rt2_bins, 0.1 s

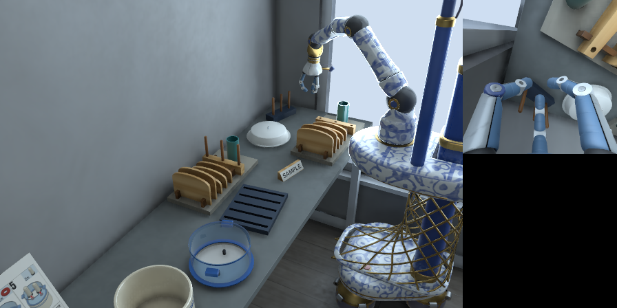R 539 -257 160, 7 0 -100, 10 99 1, 28, tips 0 -23 146, 19 11 146, -18 11 145. Base. Camera -242 1723 1133, 46 -71 -54, -86 -51 -5

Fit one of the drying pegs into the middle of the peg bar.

0 147 127 127 126 129 131 225 128 127 129 129 129 129 126 129 129 128 128 128
